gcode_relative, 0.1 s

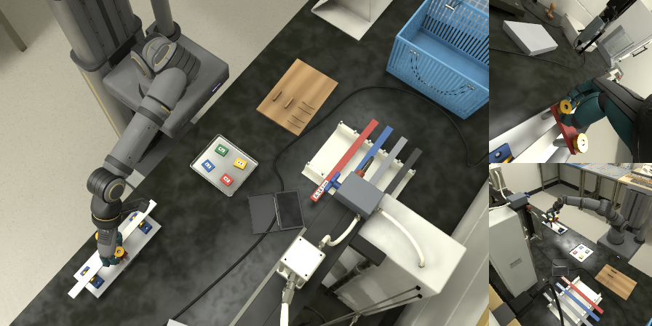R 340 -462 58, 1 1 -100, 39 -92 0, 19, tips 11 23 104, 20 56 105, 5 53 104. Base. Camera 726 -457 1222, -22 29 -93, 79 61 0

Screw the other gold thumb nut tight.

G91 G1 X-0.1 Y1.2 Z0.8 A-0.3 B0.3 C-11.6 S4.3
